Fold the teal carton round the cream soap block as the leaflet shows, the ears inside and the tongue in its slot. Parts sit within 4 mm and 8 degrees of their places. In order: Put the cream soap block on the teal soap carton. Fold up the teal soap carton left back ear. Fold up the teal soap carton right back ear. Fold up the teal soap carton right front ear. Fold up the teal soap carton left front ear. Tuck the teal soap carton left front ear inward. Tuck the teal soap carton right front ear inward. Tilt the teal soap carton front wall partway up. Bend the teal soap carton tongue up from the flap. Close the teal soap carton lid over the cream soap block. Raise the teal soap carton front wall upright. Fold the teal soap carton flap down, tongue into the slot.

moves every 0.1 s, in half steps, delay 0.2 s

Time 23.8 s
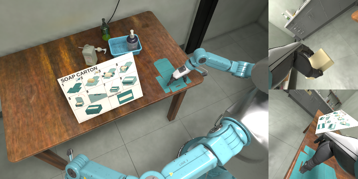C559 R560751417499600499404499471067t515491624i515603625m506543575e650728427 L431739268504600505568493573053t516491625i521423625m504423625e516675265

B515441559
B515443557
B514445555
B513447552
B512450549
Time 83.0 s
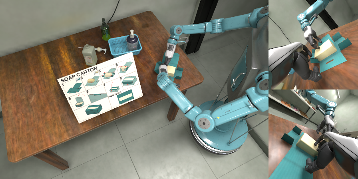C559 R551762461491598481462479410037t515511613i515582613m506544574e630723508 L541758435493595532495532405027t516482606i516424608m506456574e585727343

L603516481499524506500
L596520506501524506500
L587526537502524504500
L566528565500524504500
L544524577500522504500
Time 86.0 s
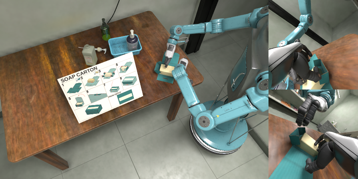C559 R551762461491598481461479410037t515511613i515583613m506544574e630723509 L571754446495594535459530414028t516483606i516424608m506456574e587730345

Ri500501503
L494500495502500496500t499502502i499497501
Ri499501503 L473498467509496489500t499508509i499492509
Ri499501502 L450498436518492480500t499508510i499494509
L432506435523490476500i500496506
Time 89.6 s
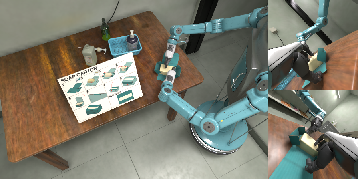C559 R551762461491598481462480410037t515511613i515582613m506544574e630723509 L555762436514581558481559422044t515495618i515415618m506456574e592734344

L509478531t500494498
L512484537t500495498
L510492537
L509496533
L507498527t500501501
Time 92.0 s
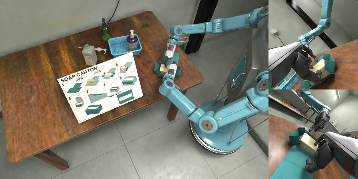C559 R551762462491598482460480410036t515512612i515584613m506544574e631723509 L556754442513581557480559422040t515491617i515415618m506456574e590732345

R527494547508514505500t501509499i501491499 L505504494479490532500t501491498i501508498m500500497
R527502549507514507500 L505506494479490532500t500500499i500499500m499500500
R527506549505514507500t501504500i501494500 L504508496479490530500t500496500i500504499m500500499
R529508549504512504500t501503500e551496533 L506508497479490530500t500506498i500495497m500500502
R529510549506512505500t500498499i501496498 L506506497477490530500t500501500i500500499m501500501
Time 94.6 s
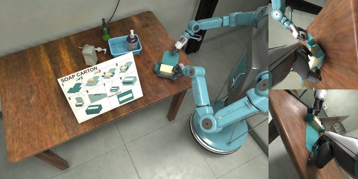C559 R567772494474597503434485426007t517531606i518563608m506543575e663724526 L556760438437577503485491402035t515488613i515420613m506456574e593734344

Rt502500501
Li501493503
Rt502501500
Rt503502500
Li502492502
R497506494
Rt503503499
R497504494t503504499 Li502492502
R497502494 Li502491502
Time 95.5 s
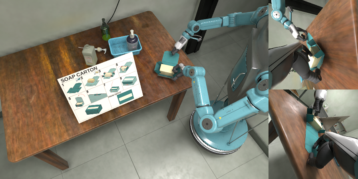C559 R567771493474597503434485426009t517529607i518563608m506543575e662725526 L556760437437577503485491402035t516488613i515419613m506456574e593734344

R499496494t503505498
R497486492498500502500t503506498
R497470490496500504500
R495458485491498505500t503507497 Li503490503
R494450479489498509500t503508496
R491446469489498511500
R490446463487496511500t503508496
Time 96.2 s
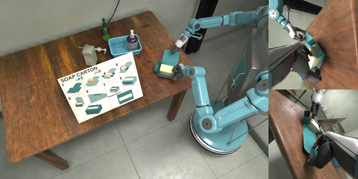C559 R567766492472596501435482426010t517528608i518563608m506543575e663723527 L556760437437577503485491402035t516488613i515419613m506456574e593734344

R488448465487496513500t499499500 Li503490502
R486454458487496513500t498496502
R485462450487496513500
R483476448489496511500
R485492452493500507500
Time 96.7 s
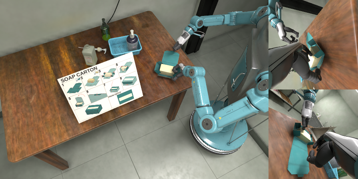C559 R564752482462592489440467427004t519534605i518563608m506543575e662723527 L556760437437577503485492401036t516488613i515417613m506456574e593734344

R484502458497508506500
R483504472502514504500 Li503492502
R475502493504516504500
R471506523504518504500 Li503493502
R478514560504518502500 Li502493502
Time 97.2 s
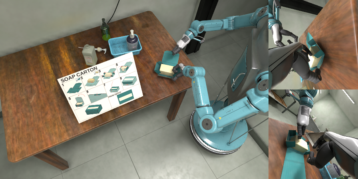C559 R560748470455588486440459431007t518532606i518563608m506543575e659729521 L556760437437577503485492401037t516488613i515416613m506456574e593734344

R491526584504516502500
R505542583504516502500
R513558568502514502500 Li503494503
R514568554
R512566543
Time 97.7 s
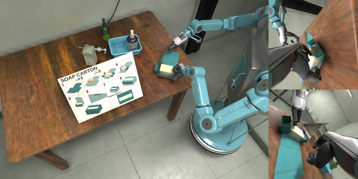C559 R556753485452587496431459440007t518532606i518563608m506543575e663728522 L556760437437577503485492401037t516488613i515417613m506456574e593734344

R507556531
R504538517
R501518506 Li502494502
hold
hold
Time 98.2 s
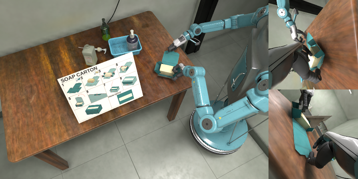C559 R559768495451587498430459442007t518532606i518563608m506543575e668727524 L556760437437577503485492401036t516488613i515417614m506456574e593734344

hold
R498502502
R500502502 Li503494502
R506500503503496492500
R514498503505492486500
R517498506508488483500
R517498506506488483500
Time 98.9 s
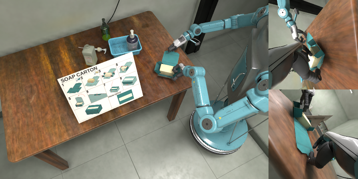C559 R560769495453588498429461441007t518532606i518563608m506543575e668727525 L556760437437577503485492401036t516488613i515417614m506456574e593734344

R516502502506488483500
R515508495508488483500
R513510493508488483500
R513510493508488483500 Li503495502
R507514495505492488500
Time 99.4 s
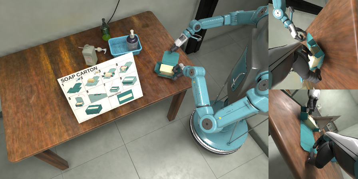C559 R565769496467594501432476431007t518532606i518563608m506543575e665723528 L556760437437577503485492401036t516488613i515417614m506456574e593734344

R502518496
R498512498 Li503495501
hold
hold
R497504494t500499501
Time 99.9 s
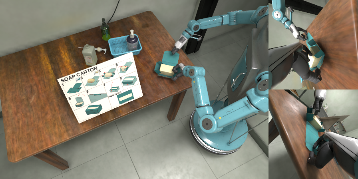C559 R567772495474597503434485426006t518532606i518563608m506543575e663722528 L556760437437577503485492401036t516488613i515417613m506456574e593734344

R493504487
R495502487t500499501
R497500494 Li503496503
R498496496498500504500
R498490496493498505500
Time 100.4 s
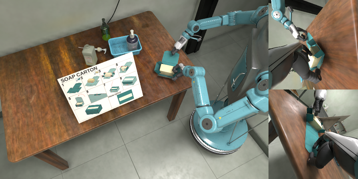C559 R567772493474597503434485426008t517531607i518563608m506543575e662723528 L556760437437577503485492401036t516488613i515417613m506456574e593734344

R497478494489498509500
R497466492487496513500t501501499
R496456483487496513500t501502499
R492450477487496513500
R491446469487496513500t502503498
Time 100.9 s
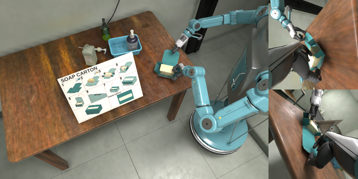C559 R566766492467594495437475426009t517530607i518563608m506543575e664722529 L556760438437577503485492401036t515488613i515418613m506456574e592734344

R488448463489498511500
R484452456491498509500
R483458452491498507500
R483472448493498505500
R483484448496500504500
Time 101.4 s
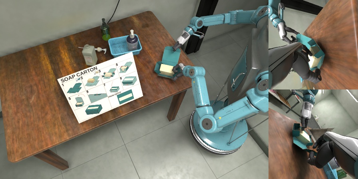C559 R564752482459590485442462428007t518532606i518563608m506543574e664722529 L556760437437577503485492401036t515488613i515418613m506456574e593734344

R485494454500506502500
R486500464502514502500t501502500
R478502484502516504500
R469502509504516504500
R473510545504516502500t500501500
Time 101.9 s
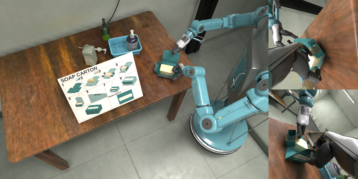C559 R560748470455588486440459432007t518531606i518563608m506543574e659726524 L556760438437577503485492401036t515488613i515418613m506456574e593734344

R486520577504518502500t499499500
R501536585504518502500
R512552574504514502500
R516564560502508502500
R513572546
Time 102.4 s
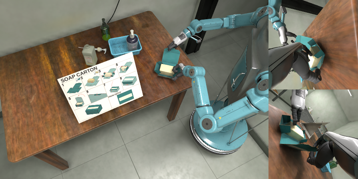C559 R556753486451587497431459440006t518532606i518563608m506543574e661726524 L556760438437577503485492401036t515488613i515418613m506456574e593734344

R509564531
R506548521
R503526512502502500500
hold
R498502500
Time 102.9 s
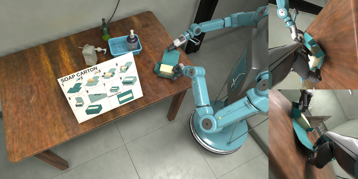C559 R559768495451587498430459442007t518532606i518563608m506543574e667725527 L556760438437577503485492401036t515488613i515417613m506456574e593734344

hold
Li502496502
hold
R498502500
R496502500
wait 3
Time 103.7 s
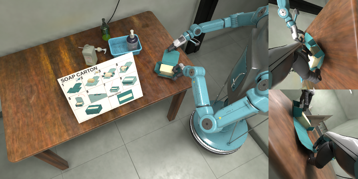C559 R559769495451587499429459442007t518532606i518563608m506543574e667725526 L556760438437577503485492401036t515488613i515418613m506456574e593734344

R500510502507502487500
R500516504515506473500 Li503496502
R498514504517510472500i500499500
R497510506515510475500
R497508506514508477500
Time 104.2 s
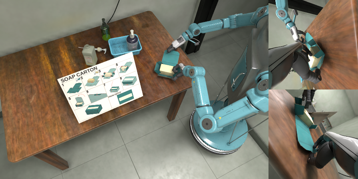C559 R559771496461592506424472441007t518532606i518563608m506543574e665726525 L556760437437577503485492401036t515488613i515417613m506456574e593734344

R497510506514508477500t500499500
R499510506514508477500
R499510508512508479500t500501499i500500501
R499510506510506485500t500505498i500498501m500500499 Li503497502
R501510506505502490500t500508496i500496500m500500497
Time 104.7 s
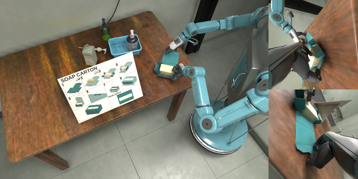C559 R559771496482596521416496446009t518529608i518563606m506543574e655728521 L556760437437577503485492401037t515488613i515417613m506456574e593734344

R500508502503500494500t501511495i501493499
R500506500t501511495m500500497
R498506498500500498500i501492499m500500497 Li503497502
R499506494498498502500i501494499m500500497 Li503497502
R499506490493496511500i500496500m500500497 Li503497502
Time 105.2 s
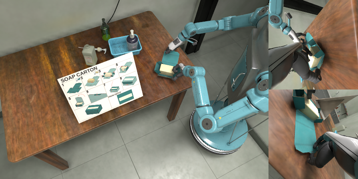C559 R559771496486596524415501447005t518532607i519561604m506543571e653727520 L556760438437577503485492401036t515488613i515417613m506456574e593734344

R499508490488494517500t501507496i500499501m500500497
R499508492491494511500t501504497i499501502m500500497
Rt501503499m500500497
R499506494t501502499i499503503
Rm500501499
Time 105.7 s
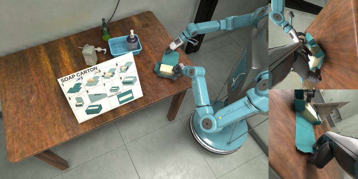C559 R559771495477596518417490445002t517534606i519558603m506543566e657728521 L556760438437577503485492401036t515488613i515418613m506456574e593734344

Rt501501499i499503503m500501501
Ri499503503m500500503
Rt501500499m500500504
R498502498m500500504
R500488504498498504500m500500504
R503472512497498508500t501500500
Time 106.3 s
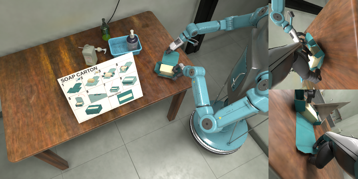C559 R559772495477596518417490445004t517533607i519560605m506544567e657728521 L556760438437577503485492401036t515488613i515418613m506456574e593734344

R509460529495498508500m500500502
R510460541495498506500i500501501m500500502
R507474529498498504500t500500499
R501490508t500499500m500500502
Rm500500502
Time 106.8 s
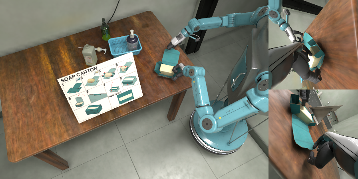C559 R560764500472595514419484444005t517533607i518562607m506544571e661724526 L556760438437577503485492401036t515488613i515418613m506456574e593734344

hold
R498504500498500502500
R498506498493496509500
R500508498488494519500
R500510498485492525500 Li504497502
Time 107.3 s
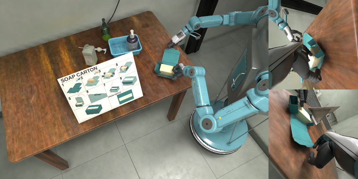C559 R560763501470595513419483443007t517532607i518563607m506543574e662723527 L556760438437577503485492401036t515488613i515418613m506456574e593734344

R500510496485492525500
R500510496485492525500
R499510494486492523500 Li503497502
R495514489491496513500
R492516481
